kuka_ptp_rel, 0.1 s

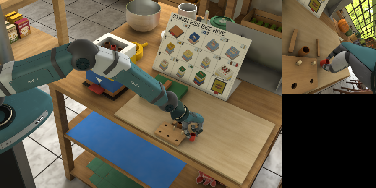R joints -43 61 72 6 -12, 586 495 46, 14 -5 -99, 61 79 5, 7, tips 15 31 124, 16 63 126, 7 43 66. Torso joints 708. Base. Camera 904 -393 1053, -41 63 -66, 82 57 4

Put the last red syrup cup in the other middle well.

PTP_REL {A1 -0.09, A2 -0.86, A3 0.31, A4 0.56, A5 0.07}
GRIP(0.0)
SET_middle({middle_x 0.0, middle_y 0.1, middle_z -2.4})
